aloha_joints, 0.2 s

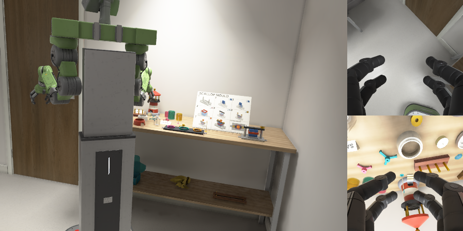R joints 29 -29 75 80 41 -119 -36, 478 -419 180, 43 -24 -87, 65 75 12, 28, tips 19 -22 147, 18 22 146, -18 22 147, -18 -22 146. L joints 15 -26 78 65 30 -101 119, 568 330 149, 52 15 -84, 24 -97 -3, 64, tips 18 40 147, 18 -40 146, -18 -40 146, -18 40 147. Torso joints 799. Base. Camera -1484 280 544, 88 -42 -22, -42 -91 8
[0.260, -0.462, 1.359, 1.134, 0.531, -1.757, 2.082, 0.51, 0.018, 0.040, 0.147, 0.018, -0.040, 0.146, -0.018, -0.040, 0.146, -0.018, 0.040, 0.147, 0.509, -0.514, 1.316, 1.402, 0.708, -2.082, -0.624, 0.22, 0.019, -0.022, 0.147, 0.018, 0.022, 0.146, -0.018, 0.022, 0.147, -0.018, -0.022, 0.146, 0.799, 0.000, 0.000, 0.000]

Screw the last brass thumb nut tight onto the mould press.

[0.260, -0.461, 1.358, 1.133, 0.531, -1.757, 2.082, 0.51, 0.018, 0.040, 0.147, 0.018, -0.040, 0.146, -0.018, -0.040, 0.146, -0.018, 0.040, 0.147, 0.473, -0.478, 1.325, 1.292, 0.732, -2.149, -0.582, 0.22, 0.019, -0.022, 0.146, 0.018, 0.022, 0.146, -0.018, 0.022, 0.147, -0.018, -0.022, 0.146, 0.799, 0.000, 0.000, 0.000]
